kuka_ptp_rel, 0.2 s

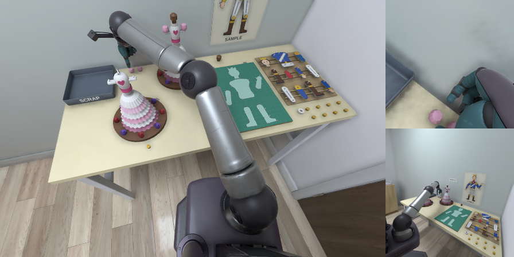R joints -29 62 38 31 -45 58 30, 658 486 66, -5 9 -100, 92 38 -1, 23, tips 15 20 124, 15 74 125, 6 43 74, -10 40 66, -22 39 59. Torso joints 436. Base. Camera 11 158 546, 51 1 -86, 3 -100 0

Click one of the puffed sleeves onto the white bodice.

PTP_REL {A1 0.32, A2 0.34, A3 0.04, A4 0.38, A5 0.21, A6 -0.97, A7 -0.45}
GRIP(23.1)
